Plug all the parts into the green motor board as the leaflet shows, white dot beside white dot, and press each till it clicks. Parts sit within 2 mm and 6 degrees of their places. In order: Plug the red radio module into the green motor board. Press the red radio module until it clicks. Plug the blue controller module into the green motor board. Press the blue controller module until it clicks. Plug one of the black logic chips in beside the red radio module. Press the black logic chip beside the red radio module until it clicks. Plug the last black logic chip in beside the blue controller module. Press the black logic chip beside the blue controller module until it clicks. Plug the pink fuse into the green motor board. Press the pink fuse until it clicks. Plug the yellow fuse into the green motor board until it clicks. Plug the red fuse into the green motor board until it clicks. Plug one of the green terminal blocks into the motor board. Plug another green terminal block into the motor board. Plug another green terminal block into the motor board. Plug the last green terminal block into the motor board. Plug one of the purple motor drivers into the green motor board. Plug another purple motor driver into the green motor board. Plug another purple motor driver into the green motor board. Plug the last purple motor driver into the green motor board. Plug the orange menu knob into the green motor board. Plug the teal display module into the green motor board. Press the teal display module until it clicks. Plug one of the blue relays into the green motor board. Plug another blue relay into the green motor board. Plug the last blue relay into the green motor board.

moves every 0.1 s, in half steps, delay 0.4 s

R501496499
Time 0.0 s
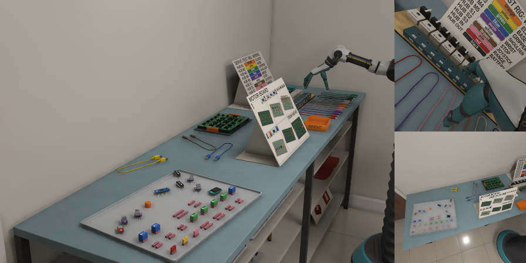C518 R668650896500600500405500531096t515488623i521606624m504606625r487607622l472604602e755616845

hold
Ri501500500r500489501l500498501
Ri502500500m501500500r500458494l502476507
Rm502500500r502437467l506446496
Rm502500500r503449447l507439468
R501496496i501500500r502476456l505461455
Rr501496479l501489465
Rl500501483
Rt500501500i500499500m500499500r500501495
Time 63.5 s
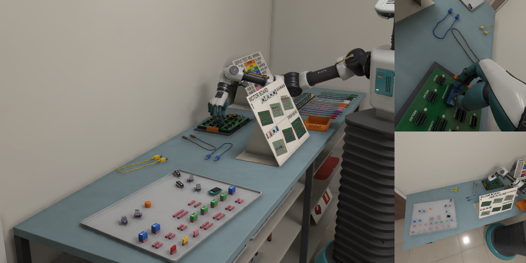C518 R528667798499600499451499413011t515534624i523560625m506560625r490540566l479539560e617627815

R503520500m500501501
R503524500
R503524500i501502500
R504526498
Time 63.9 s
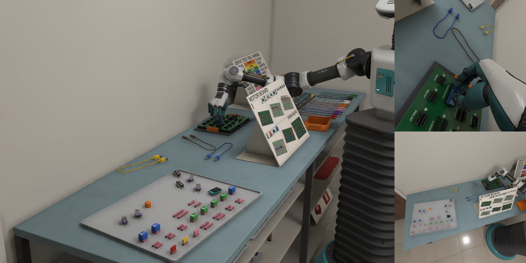C518 R528668798499600499451499413011t516534624i523560625m506560625r490540566l479539560e617627814

R504528498t498498500
R504528498500500497500t498497501m500501501
Ri500500501
Rt500501500i499500500m500499500
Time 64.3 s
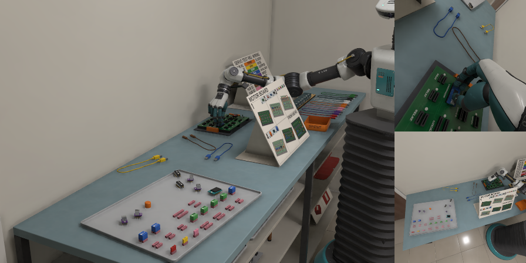C518 R528668799498600500451499413011t515534624i524561625m506561625r490540566l479539560e616627814

Rt500506499i499498500m500497499r500501498l500500498
R503522500t501508498i499497499m500496498r500500497
R501514499t501506498m500497499l501500497
R501502499t501505499r500500497
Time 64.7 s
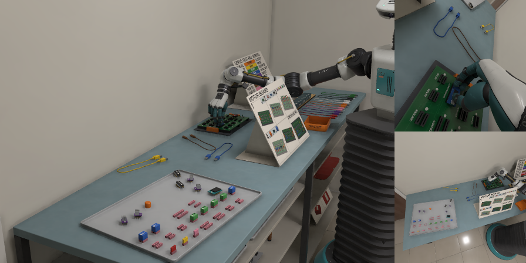C518 R528668799499600500451499413011t515534624i524561625m506560625r490540566l479539560e616627814

R503488497t500502500i500497500m500501501r500500497l501501498
R504474501i500499500l500500498
R506462500t500498500r500501498l500501498
R507456498t500494502i500502501m500503501r500500502l500500502
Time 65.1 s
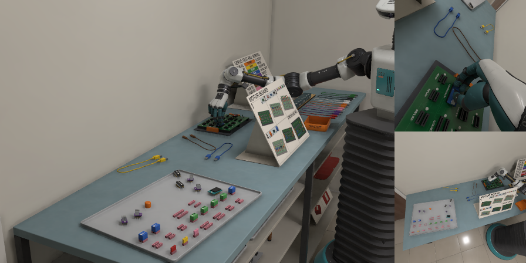C518 R528669798500600499451499413004t516539623i523559625m506557624r490540563l479539556e616627813

R506458497t500495501i500502501r500499503
R504472498
Rr500500502l500500502
R503496500t500499500
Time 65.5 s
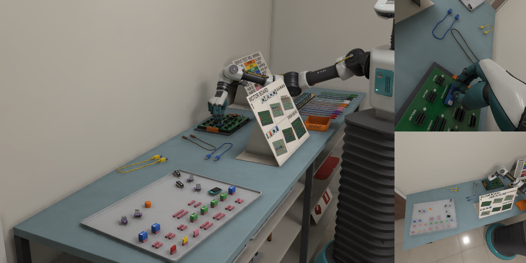C518 R528663799500600500451499413009t515536624i523560625m506559625r490540562l479540556e616626815

Rr500501501
Rr500501501l500500501
R506484500t500495500i500504500m500504500
R504464501r500500501
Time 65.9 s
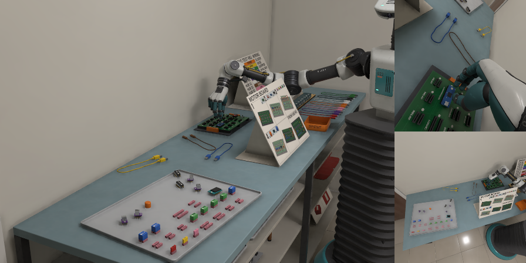C518 R528661799500600499451499413012t515534624i523560626m506561625r490539565l478540558e616625815

R505436507i500504500l501499501
R508412512t500499500
R510396522499502501500
R511388529497502503500
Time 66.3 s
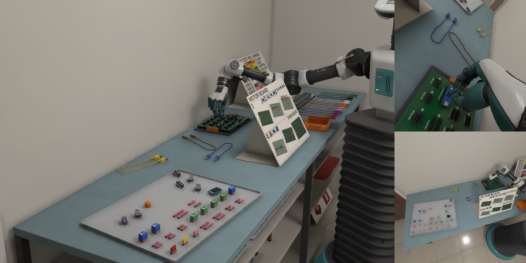C518 R528658799500600499451499413018t515530624i523563626m506563625r490540566l478540559e616624816

R510384536495504506500
R511384542492504506500
R508384539489506506500
R503384532485508505500
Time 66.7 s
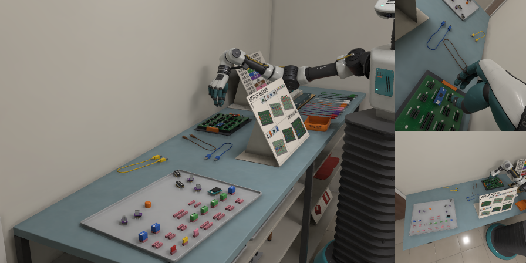C518 R529641802499600499451498413021t515529624i523565626m506565625r490540566l479539560e614617818

R495388509483508504500
R485396478483506501500
R482408454487504499500
R484426443493500499500
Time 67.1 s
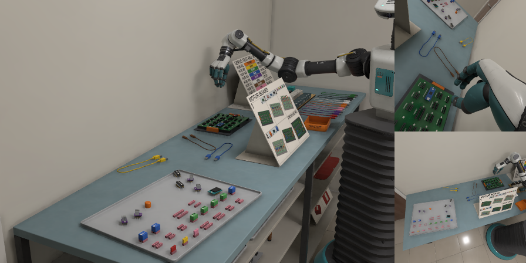C518 R529619810494600492448490415021t515529624i523565626m506565625r490540566l479539560e612607819

R492450455496500499500
R500474476
R504490493
hold
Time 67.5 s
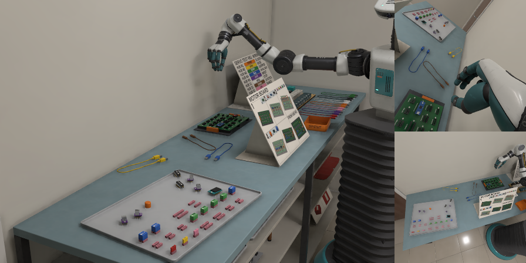C518 R525601802494598482445482418021t515529624i523565626m506565625r490540566l479539560e604596806

hold
hold
hold
hold
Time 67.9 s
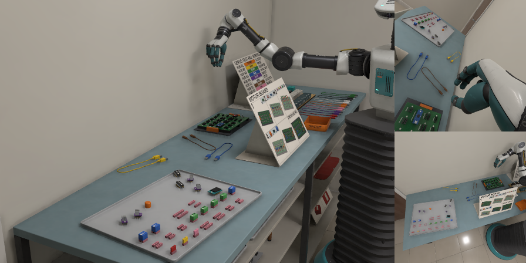C518 R525599801495598482445482418021t515529624i523565626m506565625r490540566l479539560e602594803

R507498498
hold
hold
R506498497
hold
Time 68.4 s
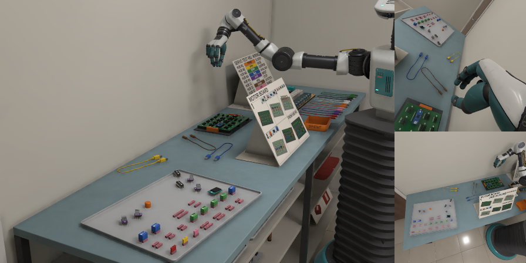C518 R525599800495598482445482418021t515529624i523565626m506565625r490540566l479539560e602594803

hold
B503503499
B509507498
B515513497
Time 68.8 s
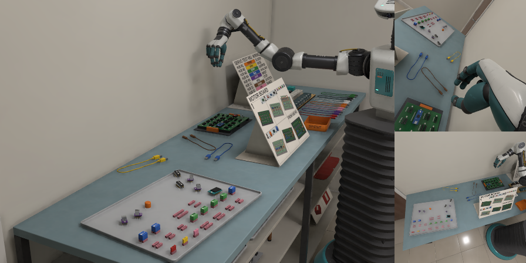C518 R525599800495598482445482418021t515529624i523565626m506565625r490540566l479539560e603594804

B522519496
B528524495
B533528494
B538532493
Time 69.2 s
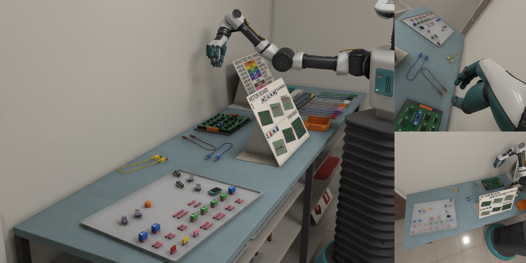C518 R524599797494598481445481419021t515529624i523565626m506565625r490540566l479539560e602594800

B542536492
B545538491
B548541491
B551543491
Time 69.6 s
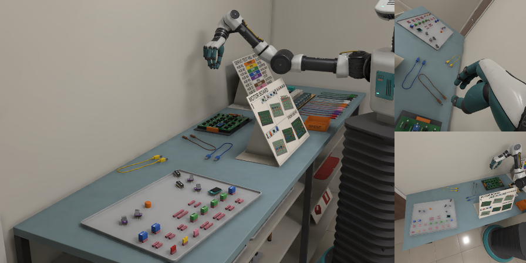C518 R519599784494598482443482420021t515529624i523565626m506565625r490540566l479539560e597594785

B552544490
B553544490
B552543490
B550542491
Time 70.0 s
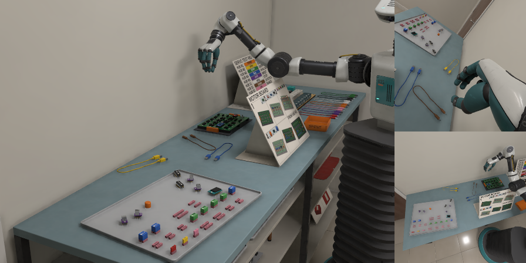C518 R512599764494598482441482421021t515529624i523565626m506565625r490540566l479539560e590594764

B548541491
B544538492
B541535492
B537531493
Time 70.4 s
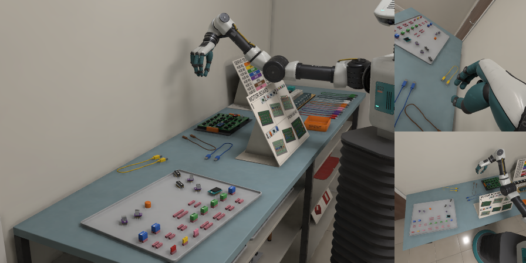C518 R503600740493598482439482423021t515529624i523565626m506565625r490540566l479539560e582594741

B532527494
B527523495
B521518496
B514512497
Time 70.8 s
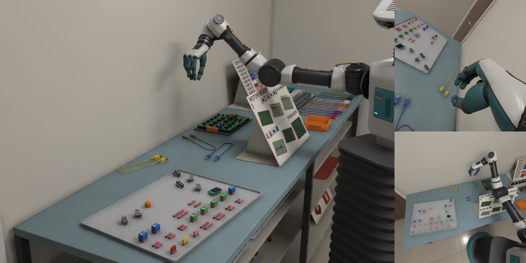C518 R497599726493598483437482424021t515529624i523565626m506565625r490540566l479539560e575594722

B507506498
hold
hold
hold
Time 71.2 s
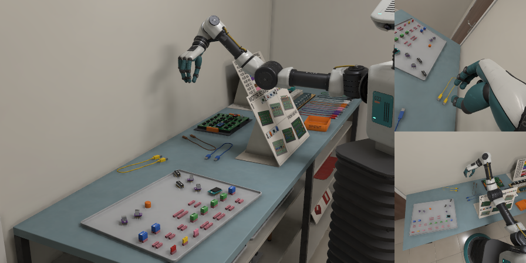C518 R492599717493598483436482425021t515529624i523565626m506565625r490540566l479539560e571594712

hold
hold
R494506473504502496500
R485518451507504490500
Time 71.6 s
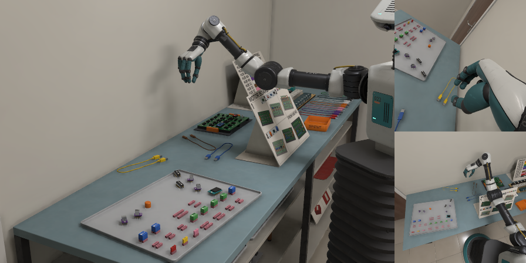C518 R493599718492598482436482425021t515529624i523565626m506565625r490540566l479539560e570594712

R474530422509506487500
R467536405512508484500
R467542397513510485500
R471544395515512487500
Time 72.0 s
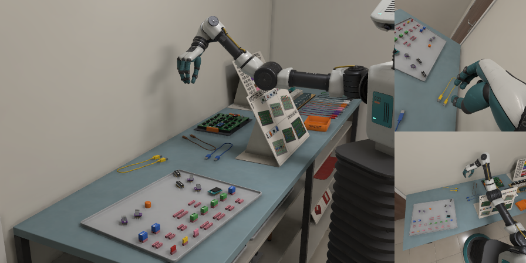C518 R490602712496599485434486426021t515529624i523565626m506565625r490540566l479539560e569595709

R475548396515512489500
R477550398514512491500
R481554399514512494500
R482560400513514495500
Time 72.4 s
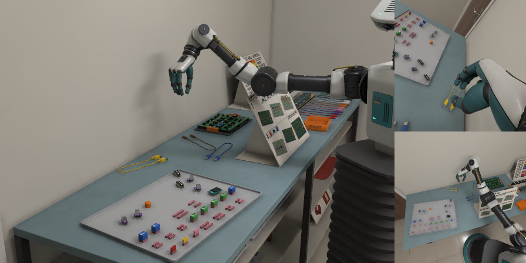C518 R484610695505600492430498429021t515529624i523565626m506565625r490540566l479539560e564599695

R487564402511514499500
R490568404510514501500
R496572410507514504500
R499574412504514504500
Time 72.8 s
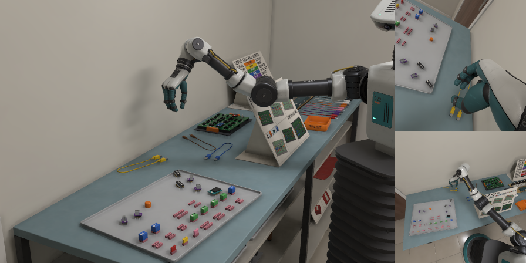C518 R480620677510600501424508435021t515529624i523565626m506565625r490540566l479539560e562606681

R504580415503514506500
R509582419502514507500
R515588424499514507500
R518590433496514510500
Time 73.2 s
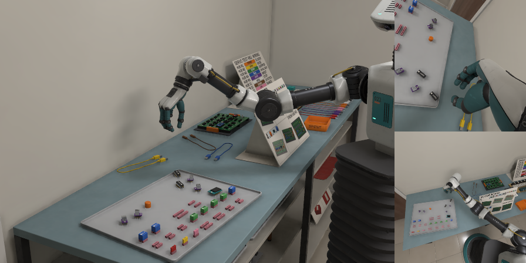C518 R478636657509600505418510444021t515529624i523565626m506565625r490540566l479539560e564617670

R520588442495512509500
R522584452495510509500
R518566468495506506500
R515552481496504504500
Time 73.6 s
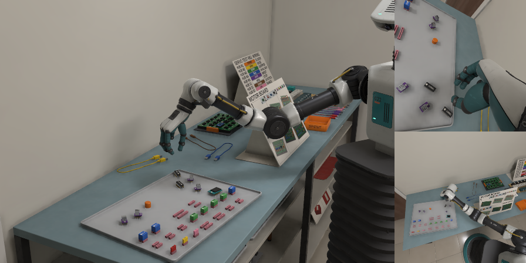C518 R479651645505600504413506451021t515529624i523565626m506565625r490540566l479539560e570631663

R510526492
hold
hold
hold
